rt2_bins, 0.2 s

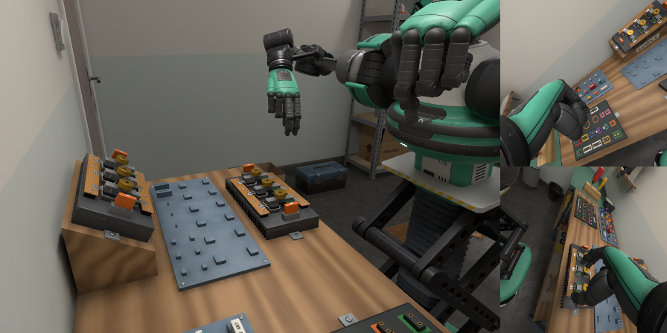R 341 -192 175, 1 0 -100, 32 95 1, 62, tips 15 8 124, 24 86 125, 6 85 126, -10 40 66, -21 39 59. L 431 243 306, 0 0 -100, -100 1 0, 0, tips 21 -44 81, 17 -48 125, 6 -43 74, -10 -40 66, -22 -38 60. Base. Camera 736 500 387, -36 -85 -38, -92 39 0

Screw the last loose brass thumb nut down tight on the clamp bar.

0 127 127 128 128 128 128 89 128 128 128 128 128 128 128 128 128 128 128 128 128 128 128 128 128 128 128 128 128 255 128 128 128 128 128 128 128 128 128 128 128 128 128 128 128 128 128 128
